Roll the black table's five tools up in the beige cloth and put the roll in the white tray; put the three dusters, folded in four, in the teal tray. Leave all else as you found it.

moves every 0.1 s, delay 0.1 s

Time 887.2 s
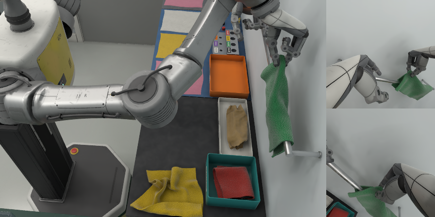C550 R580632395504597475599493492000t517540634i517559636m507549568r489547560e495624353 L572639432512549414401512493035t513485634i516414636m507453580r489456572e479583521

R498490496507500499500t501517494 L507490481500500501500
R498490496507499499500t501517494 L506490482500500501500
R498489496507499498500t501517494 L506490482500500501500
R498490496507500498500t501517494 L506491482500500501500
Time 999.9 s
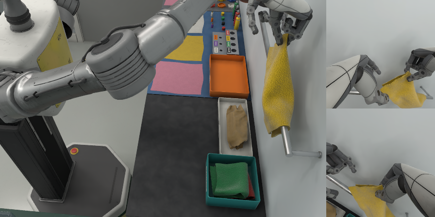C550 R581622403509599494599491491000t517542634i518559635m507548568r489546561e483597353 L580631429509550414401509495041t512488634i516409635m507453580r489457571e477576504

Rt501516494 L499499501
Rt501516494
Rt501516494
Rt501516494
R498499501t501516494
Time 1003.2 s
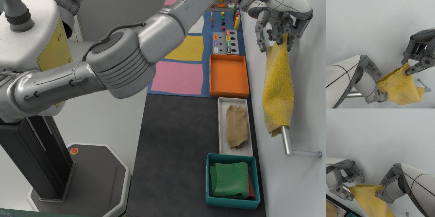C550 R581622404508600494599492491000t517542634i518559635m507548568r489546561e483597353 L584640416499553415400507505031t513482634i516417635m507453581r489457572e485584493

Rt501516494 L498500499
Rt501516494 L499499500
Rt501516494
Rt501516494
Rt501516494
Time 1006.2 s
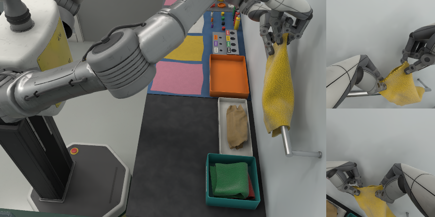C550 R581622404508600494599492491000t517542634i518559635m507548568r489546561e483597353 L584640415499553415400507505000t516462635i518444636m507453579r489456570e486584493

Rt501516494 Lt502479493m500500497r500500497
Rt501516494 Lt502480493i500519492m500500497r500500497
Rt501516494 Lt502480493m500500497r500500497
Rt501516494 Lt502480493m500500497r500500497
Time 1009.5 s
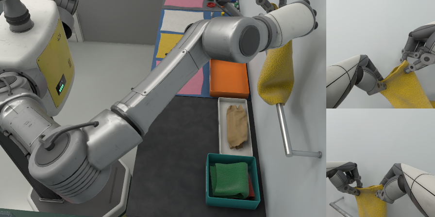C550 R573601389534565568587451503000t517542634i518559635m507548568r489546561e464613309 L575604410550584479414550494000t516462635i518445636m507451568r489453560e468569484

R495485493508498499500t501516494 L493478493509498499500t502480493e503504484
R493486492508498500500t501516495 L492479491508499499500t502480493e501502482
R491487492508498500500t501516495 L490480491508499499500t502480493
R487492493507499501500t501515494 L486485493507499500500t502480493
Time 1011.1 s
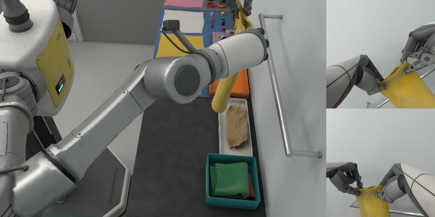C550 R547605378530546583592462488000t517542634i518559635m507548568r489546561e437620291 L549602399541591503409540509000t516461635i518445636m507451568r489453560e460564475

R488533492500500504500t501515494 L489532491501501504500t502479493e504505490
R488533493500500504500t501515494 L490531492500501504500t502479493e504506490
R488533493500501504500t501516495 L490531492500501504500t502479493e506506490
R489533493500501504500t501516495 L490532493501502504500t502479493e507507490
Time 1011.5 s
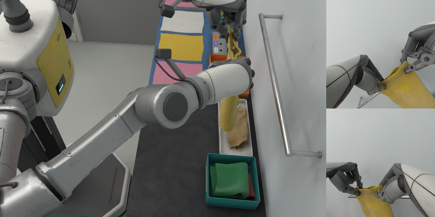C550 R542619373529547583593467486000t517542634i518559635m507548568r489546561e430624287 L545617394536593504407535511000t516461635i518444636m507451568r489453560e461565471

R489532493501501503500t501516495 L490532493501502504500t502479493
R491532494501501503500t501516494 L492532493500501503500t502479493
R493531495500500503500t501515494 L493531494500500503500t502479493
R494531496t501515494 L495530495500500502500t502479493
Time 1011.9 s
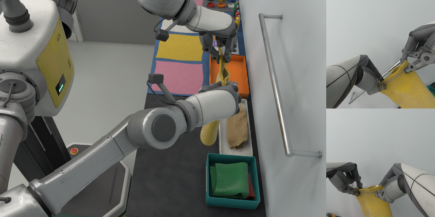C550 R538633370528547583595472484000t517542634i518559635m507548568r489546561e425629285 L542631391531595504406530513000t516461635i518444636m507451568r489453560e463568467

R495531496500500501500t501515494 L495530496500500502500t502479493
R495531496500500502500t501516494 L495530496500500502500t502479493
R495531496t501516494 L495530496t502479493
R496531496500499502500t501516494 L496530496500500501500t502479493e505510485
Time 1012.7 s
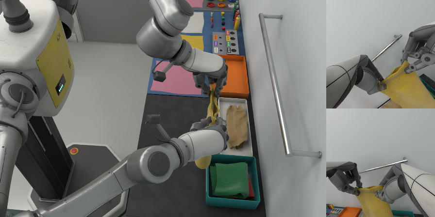C550 R535660365525549583596477484000t517542634i518559635m507548568r489546561e422644282 L538657386526596505404525513000t516461635i518445636m507451568r489453560e467575457

R496526497500500501500t501516494 L496525497500500501500t502479493e515516493
R496519498t501516494 L497519498t502479493e517516499
R497512499500500501500t501516494 L498512500t502479493e514513501
R498505501t501516494 L498505501t502479493
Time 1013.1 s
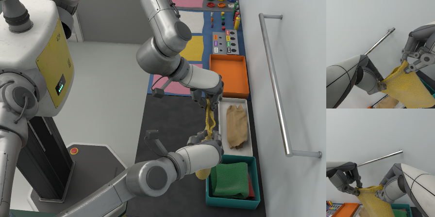C550 R534670363525549584596478484000t517542634i518559635m507548568r489546561e421650281 L538667384525597505404524513000t516461635i518445636m507451568r489453560e472580455

Rt501516494 Lt502479493
Rt501516494 L498499501t502479493
R499499501t501516494 Lt502479492
Rt501516494 Lt502479492
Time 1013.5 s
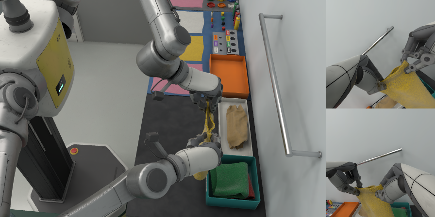C550 R534671363525549584596478484000t517542634i518559635m507548568r489546561e421650281 L537668384525597505404524513000t516461635i518445636m507451568r489453560e472580455

Rt501516494 Lt502479493
Rt501516494 Lt502479493
R499499503t501516494 L499499503t502479493
Rt501516494 Lt502479493
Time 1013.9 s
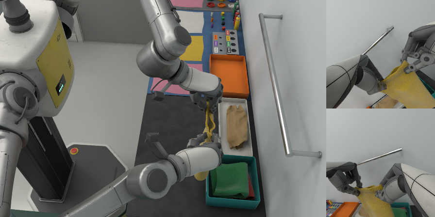C550 R534671363525549584596478484000t517542634i518559635m507548568r489546561e421651281 L537668384525597505404524513000t516461635i518445636m507451568r489453560e472580455

Rt501516494 Lt502479493
Rt501516494 Lt502479493
Rt501516494 Lt502479493
Rt501516494 Lt502479493
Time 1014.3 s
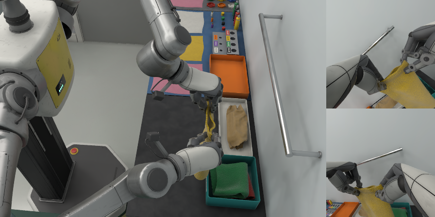C550 R534671363525549584596478484000t517542634i518559635m507548568r489546561e421651281 L537668384525597505404524513000t516461635i518445636m507451568r489453560e472580456

Rt501516494 Lt502479493
Rt501516494 Lt502479492
Rt501516494 Lt502479492
Rt501516494 Lt502479493
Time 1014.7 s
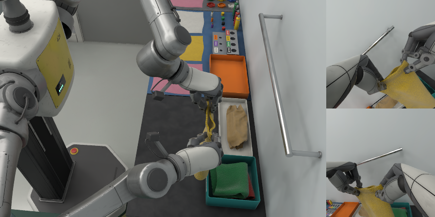C550 R534671363525549584596478484000t517542634i518559635m507548568r489546561e421651281 L537668384525597505404524513000t516461635i518445636m507451568r489453560e472580456

Rt501516494 Lt502479493
Rt501516494 Lt502479493
Rt501516494 Lt502479493
Rt501516494 Lt502479493
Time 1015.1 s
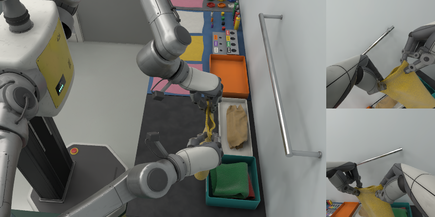C550 R534671363525549584596478484000t517542634i518559635m507548568r489546561e421651281 L537668384525597505404524513000t516461635i518445636m507451568r489453560e472580456

Rt501516494 Lt502479493
Rt501516494 Lt502479493
Rt501516494 Lt502479493
Rt501516494 Lt502479493
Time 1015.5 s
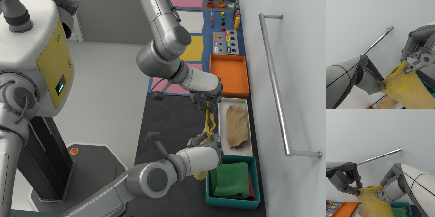C550 R534671363525549584596478484000t517542634i518559635m507548568r489546561e421651281 L537668384525597505404524513000t516461635i518445636m507451568r489453560e472580456

Rt501516494 Lt502479492
Rt501516494 Lt502479492
R499500501t501516494 L499500501t502479493
R499502501t501516494 L499502501t502479493
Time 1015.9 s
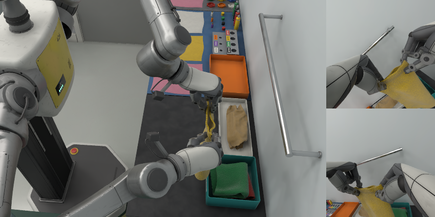C550 R534671363525549584596478484000t517542634i518559635m507548568r489546561e421651281 L537668384525597505404524513000t516461635i518445636m507451568r489453560e472580455

R499508500t501516494 L499508501t502479493
R500516499500500499500t501516494 L500517500t502479493e513514497
R500524498t501516494 L500524498500501499500t502479493e520521498
R501529498500500498500t501516494 L501528497t502479493e522525497
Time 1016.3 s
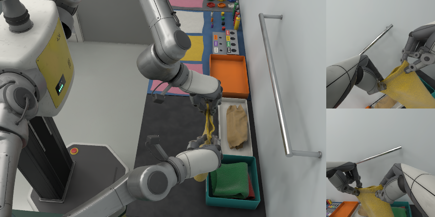C550 R535676363525549584596478484000t517542634i518559635m507548568r489546561e421657281 L538673384525597505404524513000t516461635i518445636m507451568r489453560e476585455

R502529498t501516494 L501529498499500498500t502479493e518524494
R502527498500500498500t501516494 L502527498t502479493e517524494
R504522499t501516494 L504521498500500498500t502479493e515523494
R510516499500500499500t501516494 L509515499500500498500t502479493e512520495
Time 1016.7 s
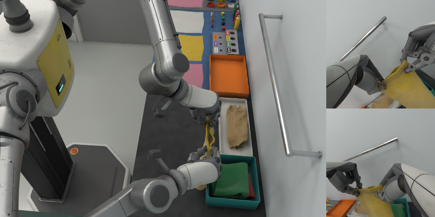C550 R536688361526548584596475484000t517542634i518559635m507548568r489546561e421669282 L539686382527596504404526513000t516461635i518444636m507451568r489453560e483594453

R515509499500500498500t501516494 L514509500500500498500t502479493
R517504500t501516494 L517505500500500498500t502479493
R517503500499501499500t501516494 L518503500499500498500t502479493
R518503499499501498500t501516494 L518503500499500498500t502479493
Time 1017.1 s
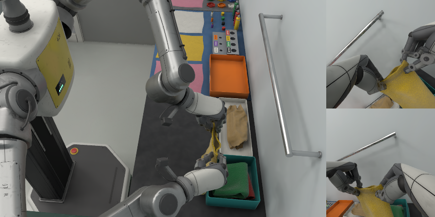C550 R543692360527548584595473485000t517542634i518559635m507548568r489546561e427672284 L546690382529596505405528513000t516461635i518444636m507451568r489453560e486599452

R517503499t501516494 L517504500t502479493
R517503499t501516494 L516504499500500498500t502479493
R517504500500500499500t501516494 L516504500t502479493
R516505500t501516494 L516504500t502479493
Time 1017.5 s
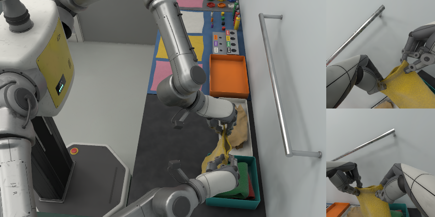C550 R551694360528548583595472485000t517542634i518559635m507548568r489546561e434673286 L554692381531595505406530513000t517461635i518444636m507451568r489453560e489604451

R516505500t501516494 L516505500499501499500t502479493
R516505499499501499500t501516494 L516506500t502479493
R516506499t501516494 L517506500499500499500t502479493
R517507499t501516494 L517508500499500499500t502479493
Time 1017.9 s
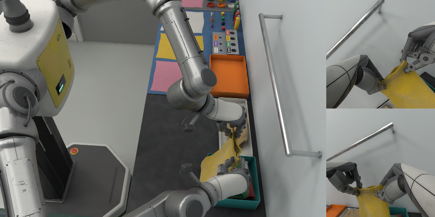C550 R558697359529548583594470485000t517542634i518559635m507548568r489546561e440674289 L561694380532595504406531513000t517461635i518444636m507451568r489453560e491610451

R517508500t501516494 L517509500t502479493
R516508500499501500500t501516494 L517510500499500499500t502479493
R515509500498501500500t501516494 L516509500t502479493
R515508500t501516494 L514508500499501499500t502479493
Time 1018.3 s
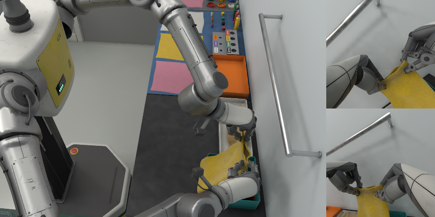C550 R566701358529548583594471484000t517542634i518559635m507548568r489546561e446675292 L569699379532595503406531512000t517461635i518444636m507451568r489453560e494617450

R513507500t501516494 L512507501t502479493
R511506500t501516494 L511507501t502479493
R508504500t501516494 L508505500499500500500t502479493
R504503500t501516494 L504503500t502479493
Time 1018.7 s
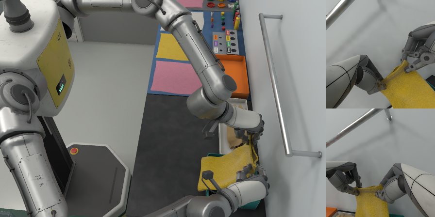C550 R571705358529549582594470485000t517542634i518559635m507548568r489546561e450675294 L574702379532595503406532513000t517461635i518444636m507451568r489453560e495621449

R501500501t501516494 L502500501t502479493
R500499501t501516494 Lt502479493
Rt501516494 Lt502479493
Rt501516494 Lt502479493
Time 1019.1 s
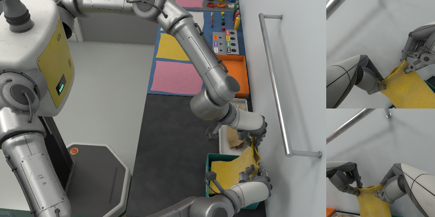C550 R573706357529549582594470484000t517542634i518559635m507548568r489546561e452676295 L576703379532595502406532513000t517461635i518444636m507451568r489453560e496624449

Rt501516494 Lt502479493
Rt501516494 Lt502479493
Rt501516494 Lt502479493
Rt501516494 Lt502479493
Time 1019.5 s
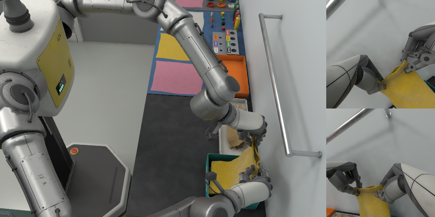C550 R573706358529549582594470484000t517542634i518559635m507548568r489546561e452676295 L576703379532595502406532513000t517461635i518444636m507451568r489453560e496624449

Rt501516494 Lt502479493
Rt501516494 Lt502479493
Rt501516494 Lt502479493
Rt501516494 Lt502479493
Rt501516494 Lt502479493
Rt501516494 Lt502479493
Rt501516494 Lt502479493
Rt501516494 Lt502479493
Rt501516494 Lt502479493
R500498501500499500500t501516494 L499499502500499500500t502479493
R502499501500498500500t501516494 L501499502500498500500t502479493
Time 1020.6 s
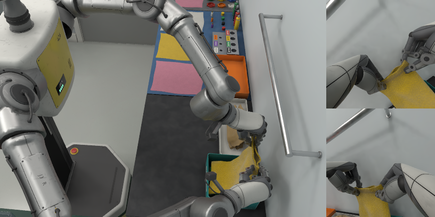C550 R573706358529549582594470484000t517542634i518559635m507548568r489546561e452675295 L576703379532595502406532513000t517461635i518444636m507451568r489453560e496624449

R505499501500497499500t501516494 L503500501500497500500t502479493
R508501501500497500500t501516494e516497509 L504501501500497500500t502479493
R508502501499496500500t501516494e518495510 L504502501500497499500t502479493
R506506501t501516494e514498509 L503506501499497499500t502479493
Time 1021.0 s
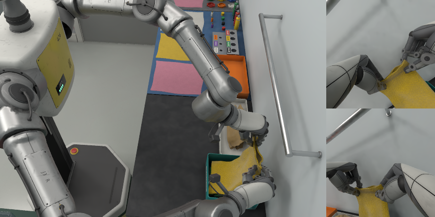C550 R576706358525549584595470488000t517542634i518559635m507548568r489546561e457673298 L578704379532595504405531509000t517461635i518444636m507451568r489453560e496627447

R504509500499499499500t501516494 L502510501499498499500t502479493
R502512501t501516494 L501514502499499499500t502479493
R500514502499500498500t501516494 L500515502499500498500t502479493
R499515501t501516494 L499515502499501498500t502479493
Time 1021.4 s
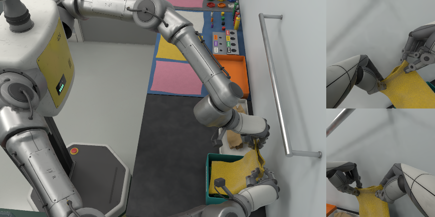C550 R578711357524549584595469491000t517542634i518559635m507548568r489546561e459676300 L579709379533594503406533506000t517461635i518444636m507451568r489453560e496631446

R498515501499501498500t501516494 L498515501499501498500t502479493
R497514501498502498500t501516494 L497515502499501497500t502479493
R495513501498502498500t501516494 L496514502498502497500t502479493
R493511502499501497500t501516494 L494512502t502479493
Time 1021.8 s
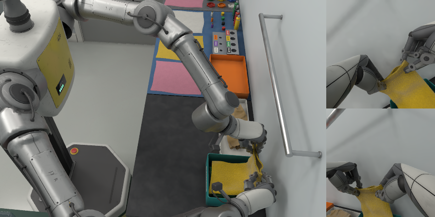C550 R578717357527550582594466490000t517542634i518559635m507548568r489546561e458680301 L579715379536593502407535507000t517461635i518444636m507451568r489453560e496634445

R490510502499501497500t501516494 L491510502499501498500t502479493e501508502
R487508502499502498500t501516494 L488509502499501497500t502479493e501506502
R486507502499502498500t501516494 L487508502499502497500t502479493e501504502
R485507502499501497500t501516494 L486507502499502498500t502479493e504507504
